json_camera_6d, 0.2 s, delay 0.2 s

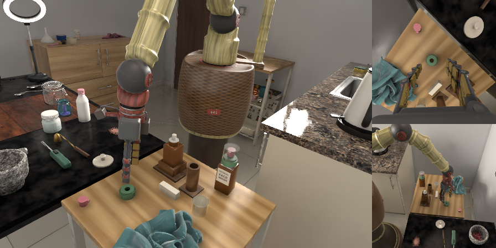R -167 127 718, -16 87 47, -4 -48 88, 72. Base. Camera 553, 8 -88 -46
{"arm": {"position": [-0.167, 0.127, 0.718], "rotation": [-0.987, -0.119, -0.108, -0.038, -0.479, 0.877], "gripper": 0.072}, "base": [0.000, 0.000, 0.000]}

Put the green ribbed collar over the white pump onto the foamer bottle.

{"arm": {"position": [-0.178, 0.154, 0.720], "rotation": [-0.997, -0.070, -0.029, 0.007, -0.468, 0.884], "gripper": 0.072}, "base": [0.000, 0.000, 0.000]}
